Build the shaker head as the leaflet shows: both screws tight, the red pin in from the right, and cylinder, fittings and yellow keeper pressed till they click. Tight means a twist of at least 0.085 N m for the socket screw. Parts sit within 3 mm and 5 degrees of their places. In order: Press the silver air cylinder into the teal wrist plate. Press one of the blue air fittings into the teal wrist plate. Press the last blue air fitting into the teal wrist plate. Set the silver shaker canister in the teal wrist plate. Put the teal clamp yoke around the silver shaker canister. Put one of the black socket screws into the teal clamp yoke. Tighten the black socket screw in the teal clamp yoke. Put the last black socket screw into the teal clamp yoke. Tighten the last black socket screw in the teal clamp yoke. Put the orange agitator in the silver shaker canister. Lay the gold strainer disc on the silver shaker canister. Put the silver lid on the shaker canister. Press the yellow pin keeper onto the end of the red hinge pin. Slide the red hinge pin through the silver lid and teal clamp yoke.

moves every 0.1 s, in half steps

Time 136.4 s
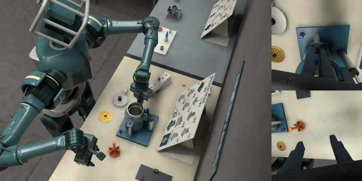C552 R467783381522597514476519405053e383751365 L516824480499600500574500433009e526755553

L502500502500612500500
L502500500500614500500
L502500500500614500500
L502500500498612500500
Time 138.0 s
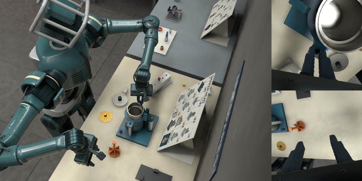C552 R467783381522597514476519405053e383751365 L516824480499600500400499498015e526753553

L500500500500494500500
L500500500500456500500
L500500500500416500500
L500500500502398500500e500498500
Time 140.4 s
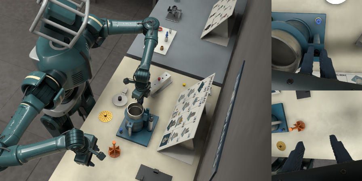C552 R467783381522597514476519405053e383751365 L516824480499600500552500585014e526756554

hold
L500500500
hold
L500500500500500500486
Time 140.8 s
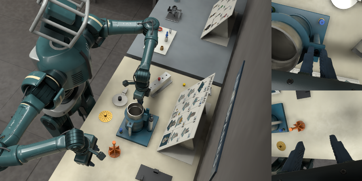C552 R467783381522597514476519405053e383751365 L516824480499600500535501594014e526757554

hold
hold
hold
L500500500500508500500
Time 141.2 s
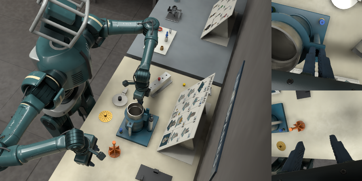C552 R467783381522597514476519405053e383751365 L516824480499600500536501593008e526757554

L500500500500546500500
L500500500500586500500
L500500500500604500500e500492496
L500500500500608500500
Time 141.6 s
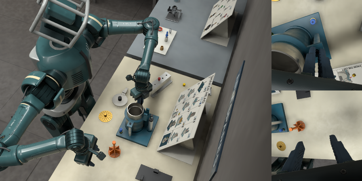C552 R467783381522597514476519405053e383751365 L516824480499600500583501555008e526756553

L500500500498608500500
L500500500498608500500
L500500500500608500500
L500500500500610500500e502492498
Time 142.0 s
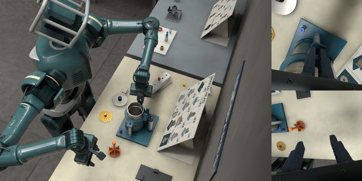C552 R467783381522597514476519405053e383751365 L516824480500600500598500478008e526756553

L500500500500610502500
L500500500500608502500
L500498500498608500500
L500498500498610500500
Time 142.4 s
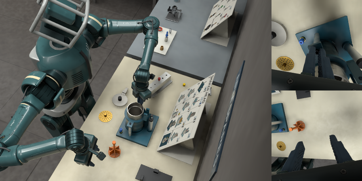C552 R467783381522597514476519405053e383751365 L516824480499600499552500415008e526755553

L502498500500610500500e500490500
L502498500500610500500
L500498500500610500500
L500498500500610500500
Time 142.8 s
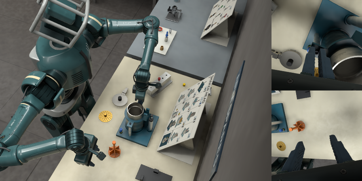C552 R467783381522597514476519405053e383751365 L516824480499600500474500403009e526754553

L500498500500610500500
L500500500498602500500
L500500502500564500500
L500500502500526500500
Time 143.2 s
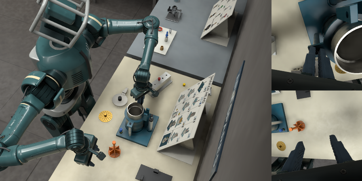C552 R467783381522597514476519405053e383751365 L516824480499600500425499434008e526754553

hold
hold
R500500500500500500489 L500500502500500500514
L500500502500500500507
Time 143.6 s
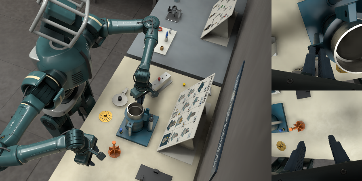C552 R467783381522597514476519405043e383751365 L516824480499600499425499434012e526754553

hold
hold
R502504504500498500500 L500496498
R513526528496488500500 L500476498e500480502
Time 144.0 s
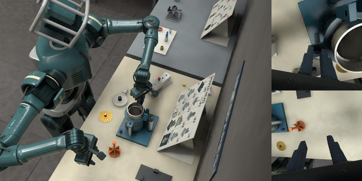C552 R468784382522597514477519405042e383751365 L516823480499600499424499434015e526754554

R524552555492474499500 L500456500
R529564568490468499500 L500446502
R529564568490468497500 L500448504500498500500
R529564566490468497500 L504460517498484500500
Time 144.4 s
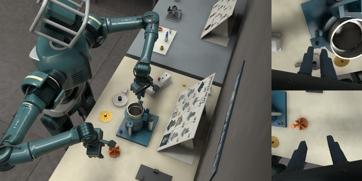C552 R473797396519597512500512401042e390747363 L516812481500600499426499433015e526748555

R529564566490466499500 L508476533498470502500
R529564568492466499500 L511482542496464502500
R531564568492466497500 L511482544496464500500
R529564568492468497500 L511480542496464500500
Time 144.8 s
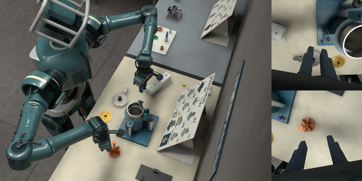C552 R480811410517598510525506403042e407741363 L518808489500600496446497416015e524746565

R529564568492468499500 L511480542494464501500
R531564568492466499500 L511482544494464501500
R529560564492468499500 L511482544496462502500
R518536540496480500500 L511482542496464502500
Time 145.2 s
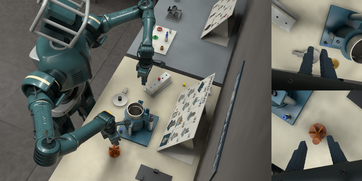C552 R485824424515599508547500412042e429740366 L521804499501600492471492405015e519746577

R507512513 L511482542496464504500
R500500500500500498500 L509482541496464504500e472494549
L511480542496464502500
L513482542496464502500
